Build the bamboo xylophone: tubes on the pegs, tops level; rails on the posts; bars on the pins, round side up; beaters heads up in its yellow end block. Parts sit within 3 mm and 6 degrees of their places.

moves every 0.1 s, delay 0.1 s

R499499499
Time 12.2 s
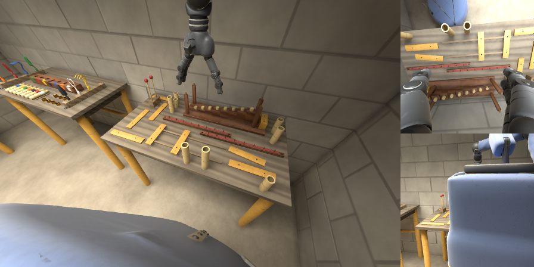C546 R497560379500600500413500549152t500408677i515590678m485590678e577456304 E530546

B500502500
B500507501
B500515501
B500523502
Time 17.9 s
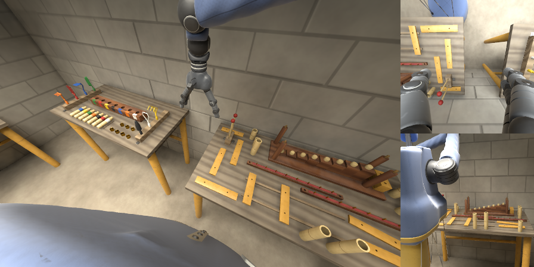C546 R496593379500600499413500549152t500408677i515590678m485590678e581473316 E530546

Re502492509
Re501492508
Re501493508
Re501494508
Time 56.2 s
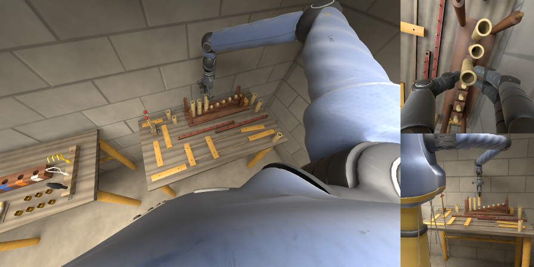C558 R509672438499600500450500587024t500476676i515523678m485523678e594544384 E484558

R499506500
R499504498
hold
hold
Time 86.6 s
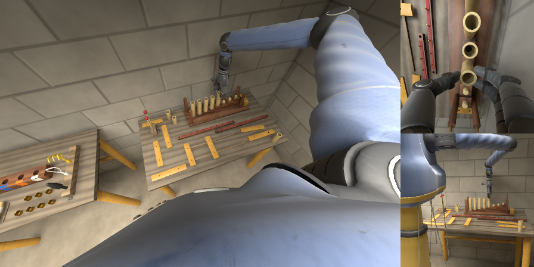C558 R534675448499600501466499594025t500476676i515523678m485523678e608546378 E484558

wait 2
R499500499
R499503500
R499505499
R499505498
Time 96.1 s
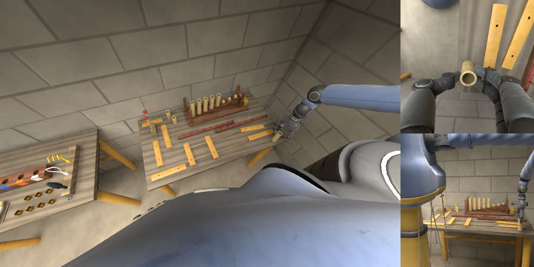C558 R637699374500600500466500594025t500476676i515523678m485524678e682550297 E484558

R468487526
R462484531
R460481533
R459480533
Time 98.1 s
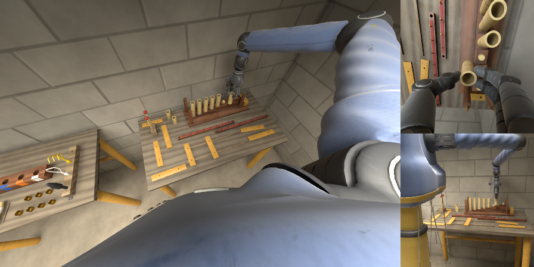C558 R554673447499600500466500594025t500476676i515523678m485524678e621545371 E484558

R478499517
R485500511
R493503505
R497505501
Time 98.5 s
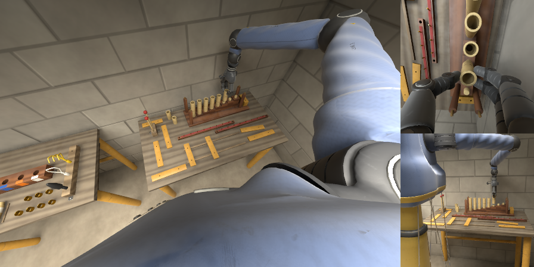C558 R547674453499600500466499594025t500476676i515523678m485524678e614547375 E484558

R500504499
R499501498
R499500498
hold
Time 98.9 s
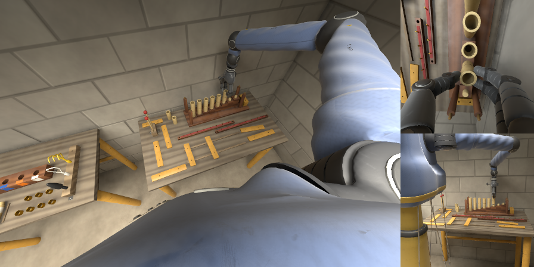C558 R547676453499600501466499594025t500476676i515523678m485524678e613548376 E484558

hold
hold
R499500499
R499503498
R499505498
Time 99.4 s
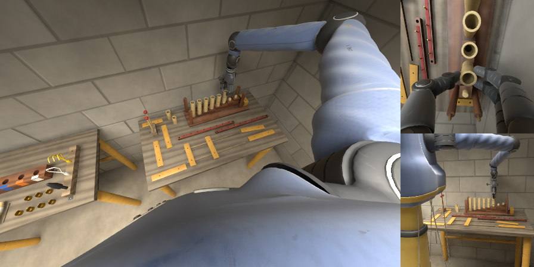C558 R547677453499600501466499594025t500476676i515523678m485524678e613549376 E484558

R499505498
R499506499
R499507499
R499507498
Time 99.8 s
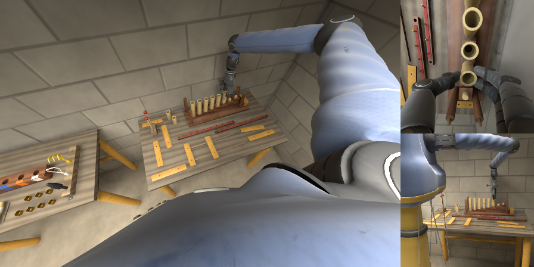C558 R547680453499600501466499594025t500476676i515523678m485524678e612551376 E484558

R500506498e494505504
R500503498e495502503
hold
hold
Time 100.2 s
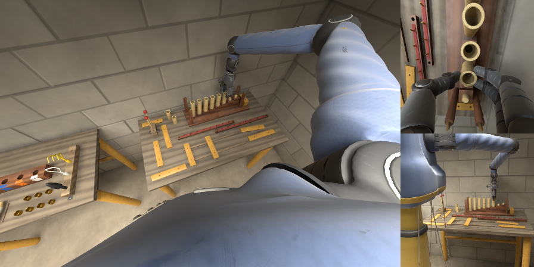C558 R547682453499600501466499594024t500476676i515523678m485523678e612550376 E484558

hold
Rt500507498i500494498m500494498
Rt500499500i500499500m500499500
Rt500498500i500501500m500502500
Rt500498500i500503500m500503500
Rt500497500i500504500m500504500
R499499499t500492500i500509500m500508500
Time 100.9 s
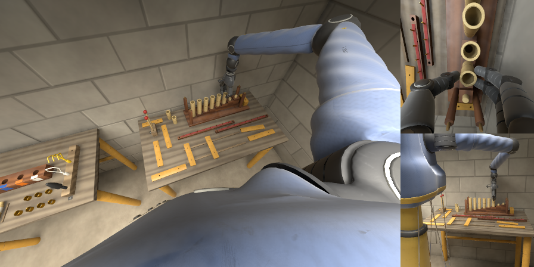C558 R547682453499600501466499594031t500473676i515526678m485526678e612550376 E484558

hold
hold
hold
hold
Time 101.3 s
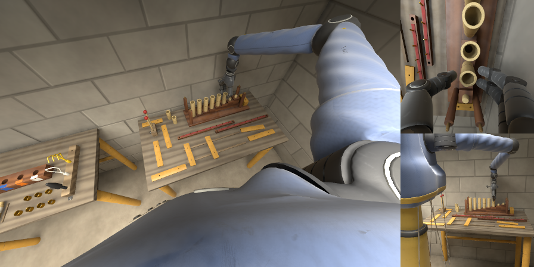C558 R547682453499600501466499594045t500466676i515534678m485533678e612550376 E484558

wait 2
R499490498t500494500i500506500m500506500
R498482498
R492481497500498500500
R484485494500496499500
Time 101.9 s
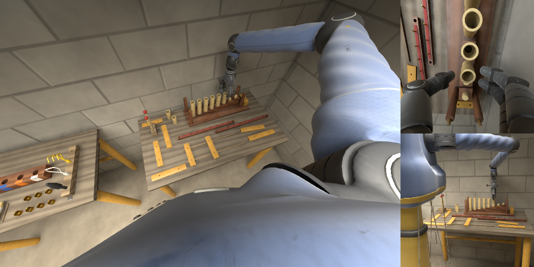C558 R546677453499600501465499594055t500460676i515539678m485538678e612548376 E484558

R469486489500493499500t500499500m500501500
R455486485500489500500e478494511
R449485483500487500500e474492512
R448484483500486500500e472493511
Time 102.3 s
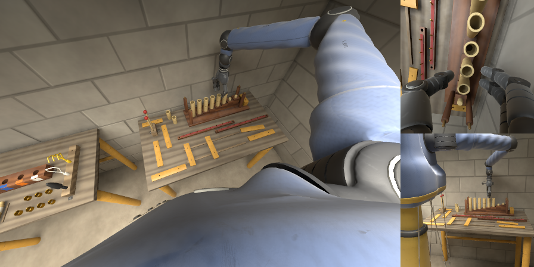C558 R529672448499600501451499587057t500460676i515539678m485539678e605545379 E484558

R446486483499484500500e467494513
R446489483499483500500e465495513
R445492484500483500500e462496512
R445494485500483500500
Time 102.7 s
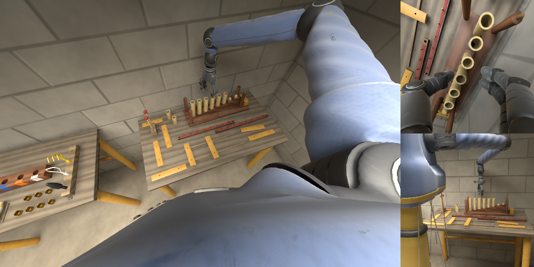C558 R507667441499600501432499573057t500460676i515539678m485539678e591541384 E484558

R444498486500482499500
R445500488500482500500
R444503487500482500500e453502509
R445505489500482500500e449501507
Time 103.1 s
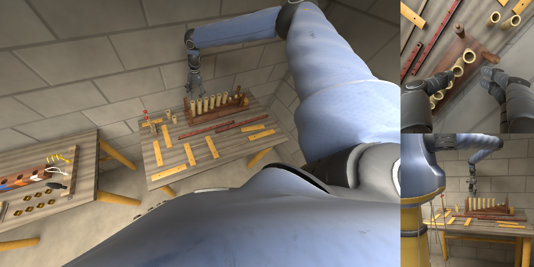C558 R483668436500600500415500552057t500460676i515539678m485539678e573541389 E484558

R444507489500482500500
R445510489500483500500
R446510491501484500500
R447514491501484500500e446510500
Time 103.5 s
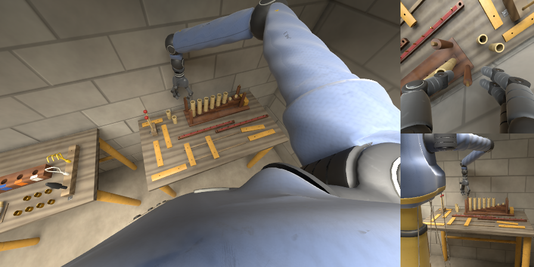C558 R460672432500600500404500528057t500460676i515539678m485539678e551543390 E484558

R448517490500484500500
R450519489500485500500
R457522490501488501500
R467523493501491501500
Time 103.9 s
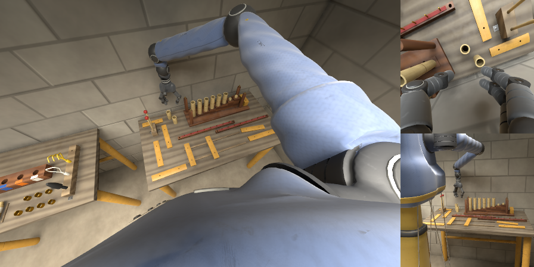C558 R439681428500600500400500507057t500460676i515539678m485539678e530549388 E484558

R480524495501493501500e473517495
R490520497501496500500
R496514498
R499509497
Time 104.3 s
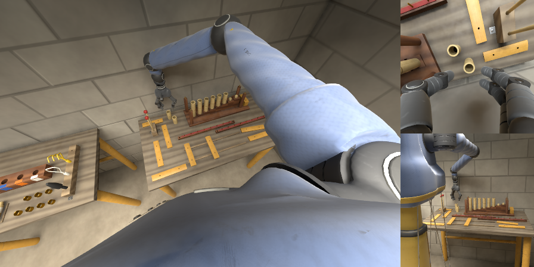C558 R433690427500600500400500500057t500460676i515539678m485539678e522554387 E484558

R500505499
R500502499
hold
hold
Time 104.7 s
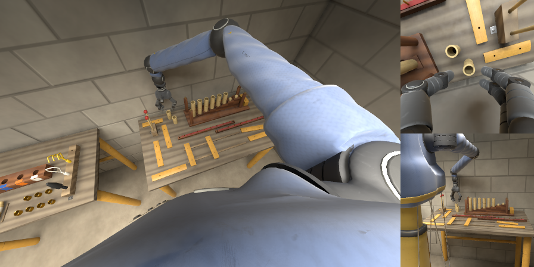C558 R433692427500600500400500500057t500460676i515539678m485539678e522555387 E484558

R498510499t500504500i500496500m500496500
R497521500i500495500m500495500
R498529499t500505500m500495500
R499528500t500502500i500498500m500498500
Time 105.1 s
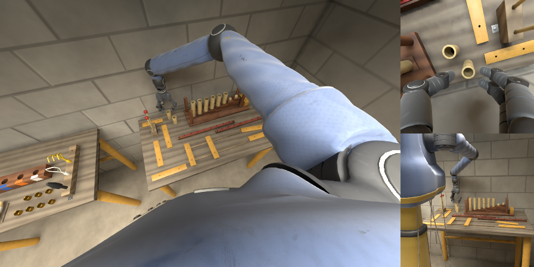C558 R433700428500600500400500500049t500463676i515535678m485535678e519561385 E484558

R500520498t500507499i500495499m500495499
R500509498t500502500i500498500m500498500
R500502499t500507499i500494499m500494499
Rt500498501i500501501m500501501
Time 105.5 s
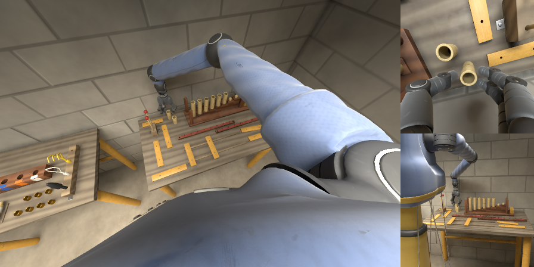C558 R433706428500600500400500500042t500468676i515532678m485532678e518566384 E484558

hold
hold
Rt500504500i500496500m500495500
Ri500494500
Rt500505500m500494500
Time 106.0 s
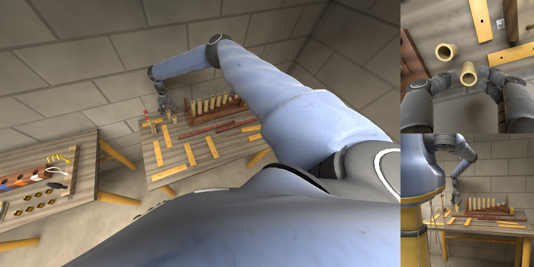C558 R433706428500600500400500500038t500469677i515530678m485529678e518566384 E484558

Rt500505500i500494500m500494500
Rt500505500i500494500m500495500
Rt500505500i500494500m500494500
Rt500501500i500494500m500499500
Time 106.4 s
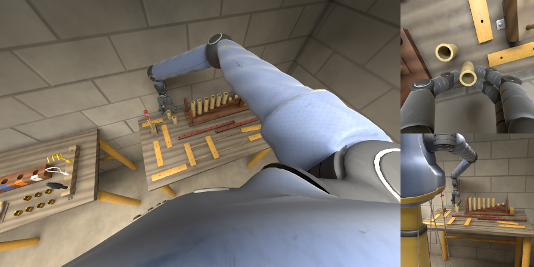C558 R433706428500600500400500500028t500474677i515524679m485524679e518566384 E484558

Rt500503499i500497499m500497499
Rt500509497i500494498m500493498
Rt500515495i500491496m500489496
Rt500516494i500489496m500489496
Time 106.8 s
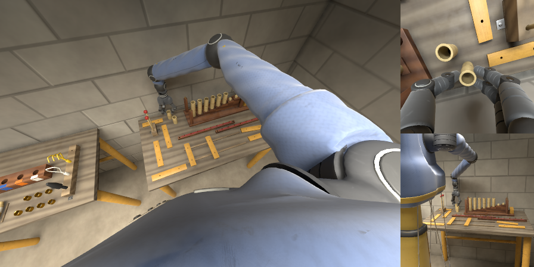C558 R433706428500600500400500500025t500475677i515523678m485523678e518566384 E484558

Ri500488496m500488496
hold
hold
R499491498e499495499
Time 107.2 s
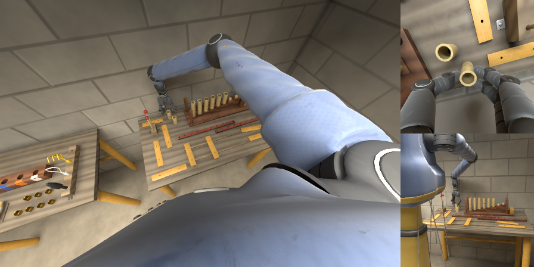C558 R433706428500600500400500500024t500475676i515522678m485523678e518566384 E484558

R500481499e502489501
R501470499500502500500e505483503
R504462500500505500500e511480504
R510454501500507500500e517475506
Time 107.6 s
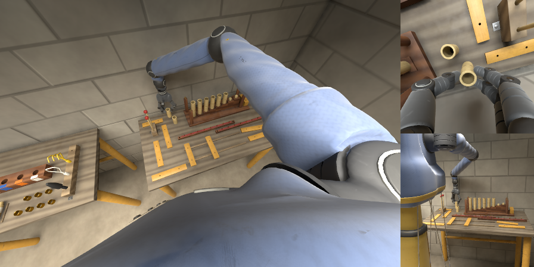C558 R434695428500600501400500504024t500475676i515522678m485523678e522558386 E484558

R517449503499509500500e522473507
R524450503499510500500e528474507
R530453504499511500500
R536457505499511499500
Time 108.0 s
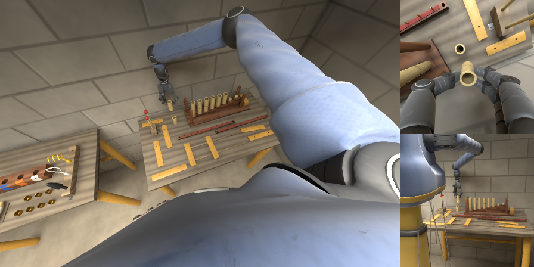C558 R444675430499600501402499518024t500475676i515522678m485523678e536546389 E484558

R540460505499511499500
R543465505499512499500e541481502
R547469505499512499500e544484500
R548474505499512500500e541477497
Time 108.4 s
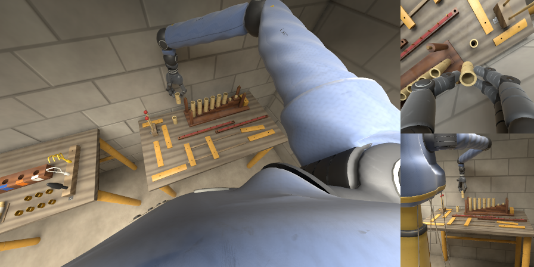C558 R462661432500600500406499535024t500475676i515522678m485523678e555537390 E484558

R551479506499513500500e538476496
R553480508500513499500e539483495
R553484508500513499500e541492494
R552489509499513500500e540499493
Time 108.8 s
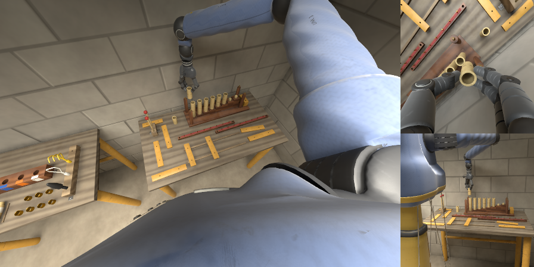C558 R484653436500600500415500552024t500475676i515522678m485523678e574528388 E484558

R552487513499513500500e538497492
R553490513499513499500e537499491
R553491513500513499500e534501491
R553494514500512499500e534503490
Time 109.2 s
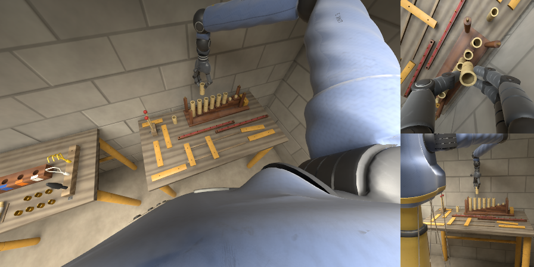C558 R507648442500600499426500568024t500475676i515522678m485523678e592527383 E484558

R552495515500512500500e531503490
R553498515500512500500e529504490
R552500515500512499500e525506491
R553503514500512499500e524508491
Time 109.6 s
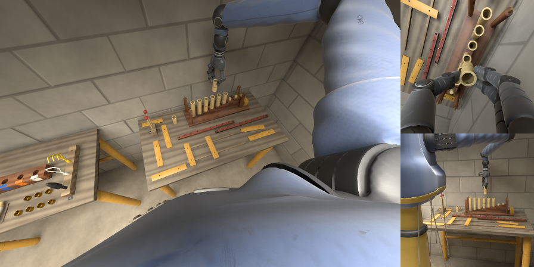C558 R530648449499600499440500580024t500475676i515522678m485523678e605527378 E484558

R552506514500512500500e523509491
R550511514500511500500e520512492
R547516513501510499500e515513494
R536521509501508499500
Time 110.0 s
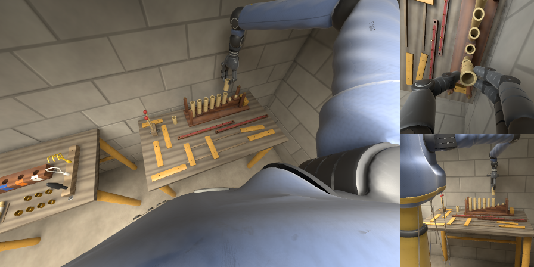C558 R552653456499600499454501589024t500475676i515522678m485523678e615531374 E484558

R525524506501507500500
R515530503500506500500
R508533501500506499500
R503531500501505499500
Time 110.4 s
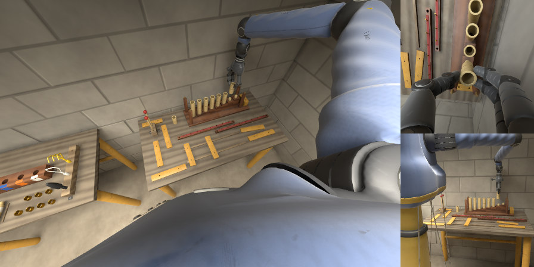C558 R560666458499600498463501593024t500476676i515522678m485523678e616539374 E484558

R500524499501503500500
R499514499501502500500
R499508498
R499503498
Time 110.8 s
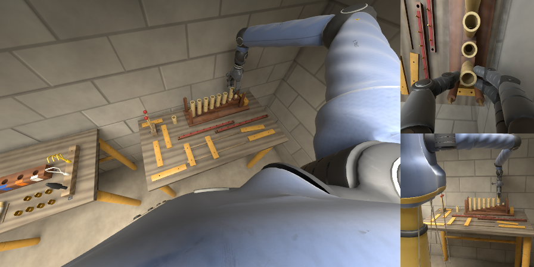C558 R560675458500600499466501594024t500476676i515522678m485523678e615544374 E484558

R499501498
hold
R499499499
hold
hold
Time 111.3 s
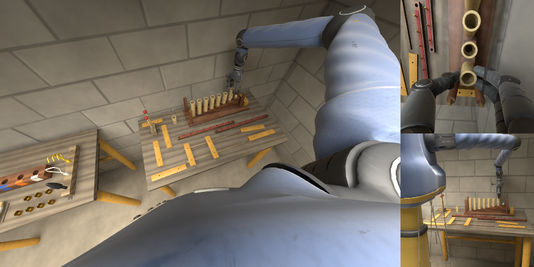C558 R560676458500600499466500594024t500476676i515522678m485523678e615544375 E484558

R499501498
R499504498501500500500
R499505498
R499505498
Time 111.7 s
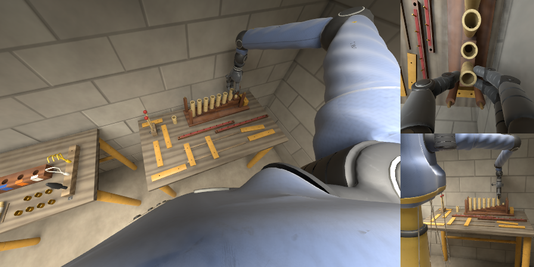C558 R560678458500600500466500594024t500476676i515522678m485523678e615545375 E484558

R499506499
R500508499
R500507498
R499506498
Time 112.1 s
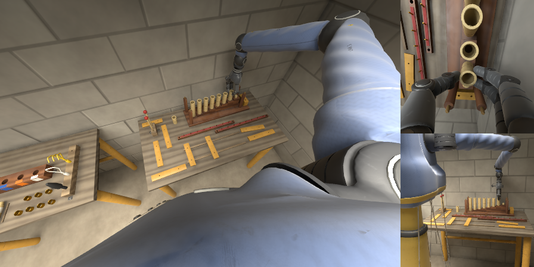C558 R560681458500600500466500594024t500476676i515522678m485523678e615548375 E484558

hold
hold
R500500499
hold
Rt500511497i500491497m500491497
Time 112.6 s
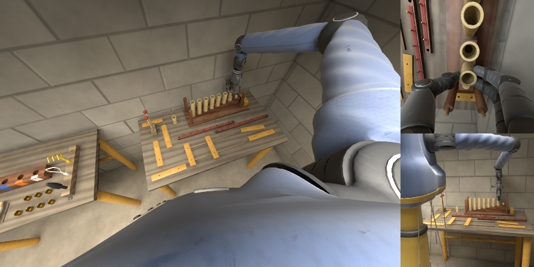C558 R560682458499600500466500594026t500475676i515523678m485523678e614548375 E484558

Rt500504499i500497499m500497499
Rt500499500i500501500m500501500
Rt500498500i500502500m500502500
Rt500497500i500503500m500503500
Rt500496500i500504500m500504500
Rt500491500i500510500m500509500
Rt500494500i500508500
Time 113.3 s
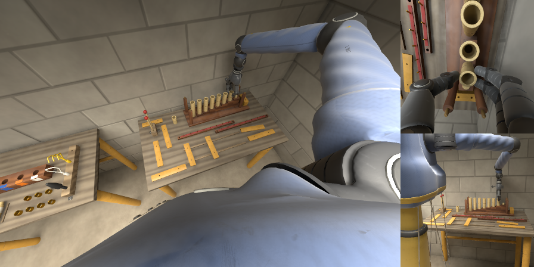C558 R560683458499600500466500594033t500471677i515527678m485527678e614548375 E484558

Rt500496500
Rm500502500
hold
hold
R499490498t500494500i500506500m500506500
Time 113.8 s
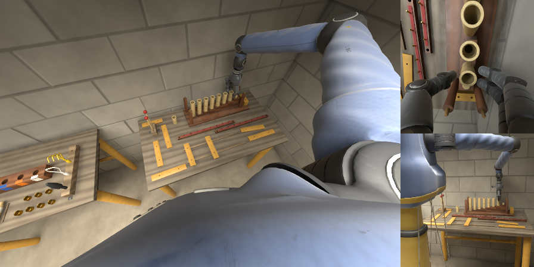C558 R560682458499600500466500594045t500465677i515534678m485533678e614548375 E484558

R499483498
R495480497
R488483494500499500500
R473485490500498500500t500499500
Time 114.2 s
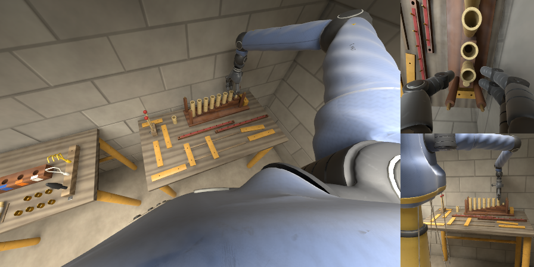C558 R559677457499600500466499594056t500460677i515539678m485539678e616545374 E484558

R458488486500496500500
R449490484499495500500e475496511
R447490483499495500500e473495513
R447489484500495499500e472498513
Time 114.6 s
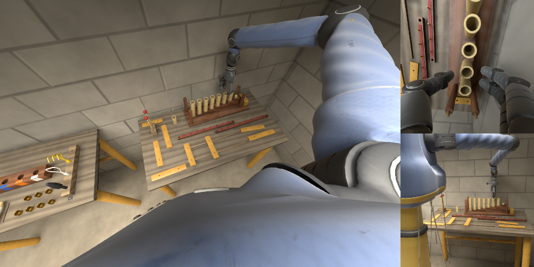C558 R541672452499600500460500592057t500459677i515539678m485539678e608543378 E484558

R448489483500495500500e473498512
R448490482500495500500e471499511
R447490481500494500500e469499511
R448493479500494500500e469502510
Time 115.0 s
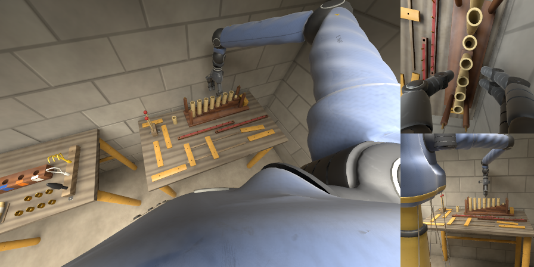C558 R519668445500600500454500589057t500459677i515539678m485539678e596541383 E484558

R448492480500494500500e468500510
R448496478500494500500e467502510
R448497477500494500500e466504509
R449502476500494500500e464506508
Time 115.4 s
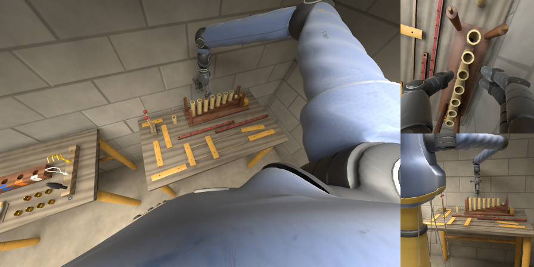C558 R497667437500600500446500584057t500459677i515539678m485539678e583542387 E484558

R449504476500495500500e462509507
R450507477500495500500e461509507
R452513477500495500500e460512506
R453518478500496501500e461516505
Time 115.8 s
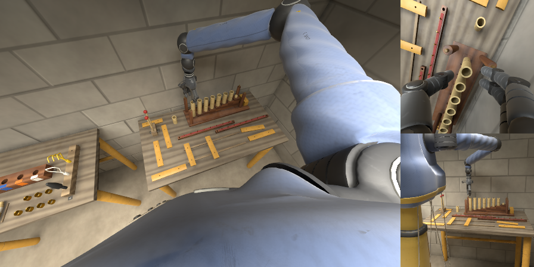C558 R476670427501600500439500579057t500459677i515539678m485539678e567544389 E484558

R453521478500496501500e460519503
R455523480e460520501
R457525481e458522500
R465527484
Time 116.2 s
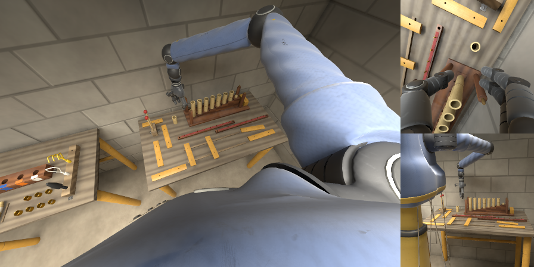C558 R456680419500600500436500576057t500459677i515539678m485539678e549552390 E484558

R472526488
R483524492
R492520495
R498514498
